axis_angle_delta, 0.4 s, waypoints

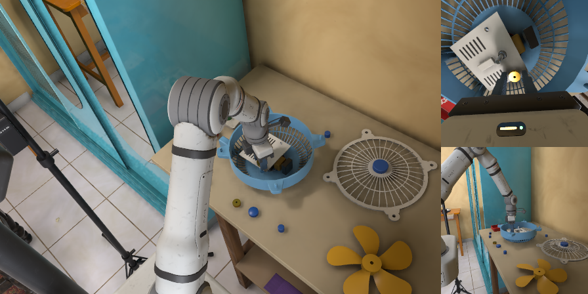R 533 208 59, 1 0 -100, -40 -91 -1, 32. Camera 20 -334 1095, 36 51 -78, 68 -72 -16

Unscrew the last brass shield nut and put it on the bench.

position: 0.0 0.0 -0.1; rotation: 0.01 0.00 -1.00 51.6
